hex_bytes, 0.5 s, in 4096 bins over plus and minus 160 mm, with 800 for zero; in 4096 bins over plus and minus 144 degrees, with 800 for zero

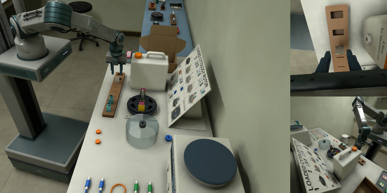R -122 764 1103, 0 100 0, 100 0 -8, 37. Base. Camera 857, 4 65 76, 100 -6 0

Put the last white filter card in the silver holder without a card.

7FD81A93880081C807A8B8008007FF
